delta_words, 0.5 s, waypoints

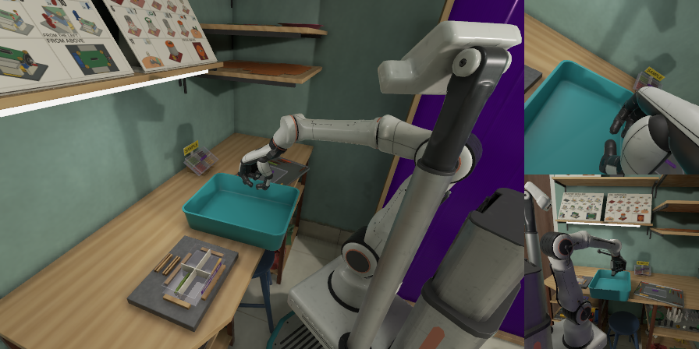R -6 520 810, 3 100 -3, -84 4 54, 3, tips 24 49 154, 25 85 156, 9 62 105, -14 57 94, -31 56 84. Base. Camera 652, 2 49 87, 100 -4 0

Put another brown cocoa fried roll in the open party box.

R right 85 down 20 away 157 tipnear 10 cw 9 tipleft 5 close 1t500500500i500499500m500500500r500500499l500499499 B500500500
